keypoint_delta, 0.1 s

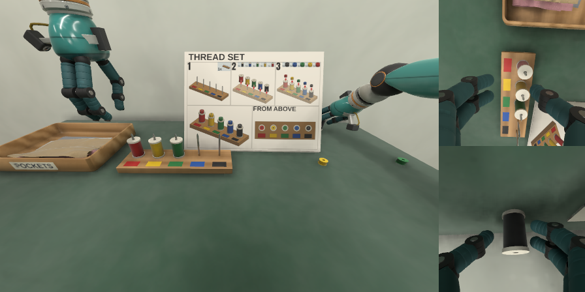R 403 224 535, -2 73 68, -100 -1 -2, 45, tips 0 -31 146, 12 31 147, -12 31 147. L -231 96 304, 1 100 1, 1 -1 100, 44, tips 0 31 146, 12 -30 146, -12 -30 147. Base. Head 3 32. Camera 258, 0 53 85, 100 0 0

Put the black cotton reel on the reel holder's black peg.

R500500500495500500506500500t500505500i500495500m500495500 L500500500t500500500i500499500m500499500 B500500500
